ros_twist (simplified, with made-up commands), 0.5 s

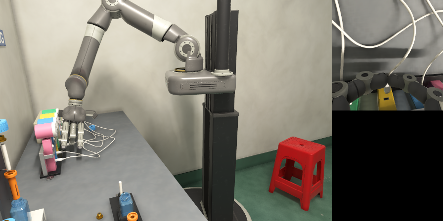R 611 125 41, 15 26 -95, -33 92 20, 0, tips 0 -12 158, 30 126 155, 0 9 160, -30 126 155. Base. Camera 234 1105 462, -6 -96 -28, -100 7 -4

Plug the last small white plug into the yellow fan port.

twist: {linear: {x: 0.018, y: 0.005, z: -0.002}, angular: {x: -0.06, y: -0.03, z: -0.01}}
gripper: {position: 0.000}
thumb: {thumb_x: 0.000, thumb_y: 0.000, thumb_z: 0.000}
index: {index_x: 0.000, index_y: 0.000, index_z: 0.000}
middle: {middle_x: 0.000, middle_y: 0.000, middle_z: 0.000}
ring: {ring_x: 0.000, ring_y: 0.000, ring_z: 0.000}
cmd_vel: {linear: {x: 0.000, y: 0.000}, angular: {z: 0.000}}
